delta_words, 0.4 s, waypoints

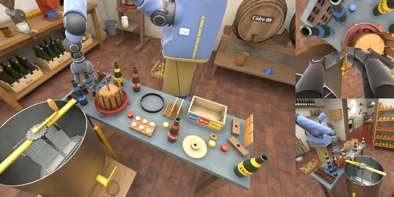R -352 608 642, 0 100 1, 97 0 23, 4, tips 0 -13 176, 15 13 178, -15 13 177. Base. Camera 824, 1 75 66, 100 -1 0

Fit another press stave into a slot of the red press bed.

R right 5 down 1 away 2 cw 1 tipright 4 close 4t500507497i500495498m500495498 B500500500
